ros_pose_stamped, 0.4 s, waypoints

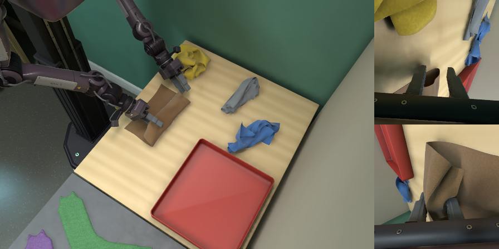R 391 -32 829, 82 17 -55, -55 0 -83, 28. L 391 165 833, 80 -17 -58, 59 0 81, 35. Base. Camera 799 -510 1957, -24 42 -88, 85 53 2
right_pose: {position: {x: 0.3912, y: -0.0320, z: 0.8287}, orientation: {x: -0.649, y: 0.593, z: -0.280, w: 0.385}}
right_gripper: {position: 0.0284}
left_pose: {position: {x: 0.3909, y: 0.1647, z: 0.8329}, orientation: {x: 0.655, y: 0.599, z: 0.265, w: 0.375}}
left_gripper: {position: 0.0353}
base: {forward: 0.0000, left: 0.0000, turn_left: 0.000}

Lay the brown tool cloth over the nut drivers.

right_pose: {position: {x: 0.3907, y: -0.0324, z: 0.8270}, orientation: {x: -0.651, y: 0.592, z: -0.279, w: 0.385}}
right_gripper: {position: 0.0281}
left_pose: {position: {x: 0.3906, y: 0.1696, z: 0.8323}, orientation: {x: 0.655, y: 0.599, z: 0.265, w: 0.375}}
left_gripper: {position: 0.0343}
base: {forward: 0.0005, left: 0.0005, turn_left: 0.001}
